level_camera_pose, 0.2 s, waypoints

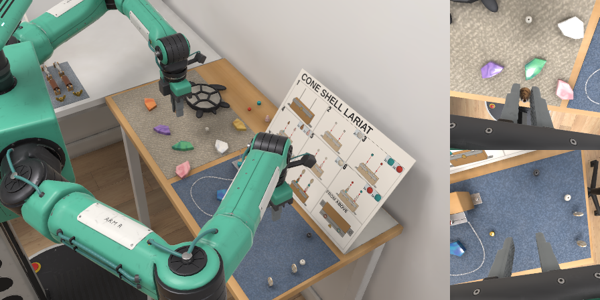R 119 900 716, 9 100 4, 46 0 -89, 32. L -132 890 1077, 0 100 0, 50 0 -86, 15. Base. Camera 1025, 1 70 72, 100 -1 0
R530725429509600504546500411032 L467722519500600500550500414015 B500500500

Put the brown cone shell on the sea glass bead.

R536731420505600502544499410032 L477720511501600500550500414000
